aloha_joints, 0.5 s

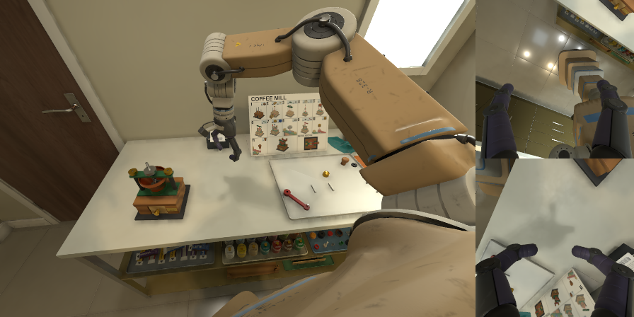R joints 116 22 -122 73 -76 29 133, 477 -277 206, 0 0 -100, 100 8 0, 47, tips 0 -32 130, 0 32 131. L joints 169 22 -141 99 -79 65 -131, 317 300 438, 0 0 -100, 0 -100 0, 126, tips 0 75 146, 0 -74 147. Torso joints 514. Base. Head -36 42. Camera 90 -47 590, 60 -44 -67, -58 -81 0
[2.957, 0.381, -2.469, 1.730, -1.387, 1.138, -2.290, 1.00, 0.000, 0.075, 0.146, 0.000, -0.074, 0.147, 2.031, 0.385, -2.126, 1.273, -1.324, 0.500, 2.323, 0.38, 0.000, -0.032, 0.130, 0.000, 0.032, 0.131, 0.514, 0.000, 0.000, 0.000, -0.623, 0.729]

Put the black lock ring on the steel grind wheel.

[2.954, 0.380, -2.470, 1.727, -1.387, 1.138, -2.292, 1.00, 0.000, 0.075, 0.146, 0.000, -0.074, 0.147, 2.030, 0.382, -2.129, 1.265, -1.324, 0.503, 2.318, 0.38, 0.000, -0.032, 0.130, 0.000, 0.032, 0.131, 0.514, -0.068, -0.118, 0.000, -0.623, 0.729]
